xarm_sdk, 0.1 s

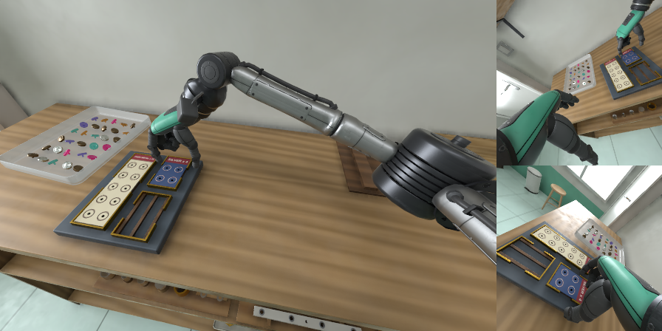R 561 109 59, -3 3 -100, 25 97 2, 49, tips 15 3 124, 14 90 126, 6 43 74, -10 40 66, -21 39 59. L 333 397 200, 0 0 -100, -100 0 0, 96, tips 15 12 123, 21 -106 124, 4 -106 125, -13 -107 122, -28 -104 102. Base. Head -6 26. Camera 222 -9 354, 72 -9 -69, -10 -99 3
right.set_servo_cartesian([561.4, 108.9, 58.8, 178.9, -2.1, 165.3])
right.set_gripper_position(434)
right.move_thumb(15.4, 3.0, 124.5)
right.move_index(14.5, 90.4, 125.6)
right.move_middle(6.1, 43.5, 73.9)
right.move_ring(-9.7, 40.0, 66.0)
right.move_little(-21.2, 39.3, 59.3)
left.set_servo_cartesian([333.2, 396.7, 200.5, 179.8, 0.2, -90.0])
left.set_gripper_position(850)
left.move_thumb(15.0, 12.0, 123.1)
left.move_index(21.1, -105.7, 124.2)
left.move_middle(4.0, -106.2, 125.3)
left.move_ring(-12.6, -106.9, 121.5)
left.move_little(-28.1, -104.4, 102.2)
base.move(0.0, 0.0, 0.0)
head.move(-6.0, 26.1)

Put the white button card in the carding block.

right.set_servo_cartesian([565.3, 56.6, 64.1, 179.1, -1.0, 165.3])
right.move_thumb(15.5, 2.9, 124.5)
right.move_index(14.5, 90.6, 125.6)
right.move_middle(6.1, 43.5, 74.0)
right.move_ring(-9.8, 40.1, 66.0)
right.move_little(-21.0, 39.2, 59.4)
left.set_servo_cartesian([333.2, 395.9, 200.7, 179.8, 0.2, -90.0])
